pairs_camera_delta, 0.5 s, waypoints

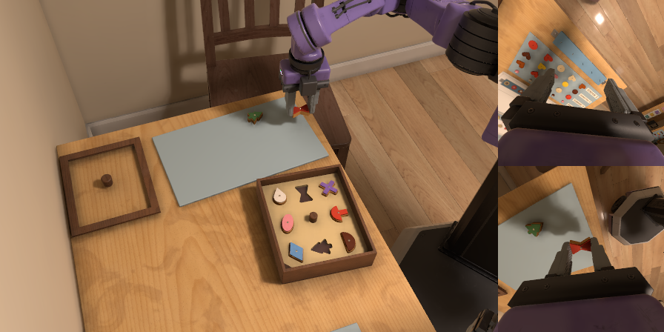R 113 -130 1137, 0 61 79, 99 -13 10, 37. L 319 255 643, 0 61 80, 80 47 -36, 94. Base. Camera 1694, 0 -61 -80

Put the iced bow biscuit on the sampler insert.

R: position x=+0 y=-1 z=-24 rotation rx=+0.0 ry=+5.6 rz=+7.1 grip=-5 | L: position x=+0 y=+0 z=+0 | base forward=+0 left=+0 turn_left=+0.0
